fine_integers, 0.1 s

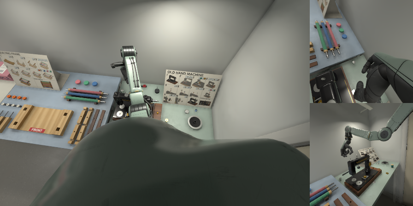R 683 -36 256, -40 10 -91, 92 9 -39, 17, tips 22 31 129, 23 82 131, 8 52 90, -13 48 80. Base. Camera 90 -23 982, 43 -17 -89, -36 -93 0
68262,-3606,25602,-18826,-20124,2850,1718,2216,3092,12891,2290,8210,13087,801,5231,8955,-1344,4826,7982,0,0,0

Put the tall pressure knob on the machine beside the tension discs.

68291,-3622,25604,-18830,-20130,2858,1692,2225,3100,12891,2248,8243,13079,802,5232,8968,-1342,4826,7993,1,0,774
